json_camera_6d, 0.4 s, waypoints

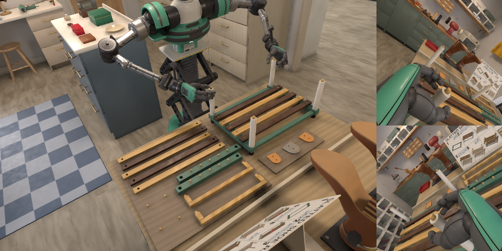R 105 -161 1176, 97 -4 23, 20 64 -75, 42, tips 15 19 124, 24 76 126, 6 75 125, -10 40 66, -22 39 60. L 447 -325 1317, -53 74 -42, -82 -31 49, 42, tips 15 -18 124, 23 -75 125, 6 -75 125, -10 -40 66, -21 -39 60. Base. Camera 839, -11 -76 -65
{"right": {"position": [0.105, -0.161, 1.176], "rotation": [0.115, -0.771, -0.626, 0.201, 0.636, -0.745], "gripper": 0.042, "thumb": [0.015, 0.019, 0.124], "index": [0.024, 0.076, 0.126], "middle": [0.006, 0.075, 0.125], "ring": [-0.010, 0.040, 0.066], "little": [-0.022, 0.039, 0.060]}, "left": {"position": [0.447, -0.325, 1.317], "rotation": [-0.234, -0.603, -0.763, -0.815, -0.305, 0.492], "gripper": 0.042, "thumb": [0.015, -0.018, 0.124], "index": [0.023, -0.075, 0.125], "middle": [0.006, -0.075, 0.125], "ring": [-0.010, -0.040, 0.066], "little": [-0.021, -0.039, 0.060]}, "base": [0.000, 0.000, 0.000]}

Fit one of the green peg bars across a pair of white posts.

{"right": {"position": [0.103, -0.179, 1.160], "rotation": [0.423, -0.806, -0.413, 0.388, 0.574, -0.721], "gripper": 0.042, "thumb": [0.015, 0.018, 0.124], "index": [0.024, 0.076, 0.126], "middle": [0.006, 0.075, 0.125], "ring": [-0.010, 0.040, 0.066], "little": [-0.021, 0.039, 0.059]}, "left": {"position": [0.445, -0.342, 1.301], "rotation": [-0.504, -0.351, -0.789, -0.659, -0.433, 0.615], "gripper": 0.042, "thumb": [0.015, -0.018, 0.124], "index": [0.023, -0.076, 0.125], "middle": [0.006, -0.076, 0.125], "ring": [-0.010, -0.040, 0.065], "little": [-0.021, -0.039, 0.060]}, "base": [0.000, 0.000, 0.000]}
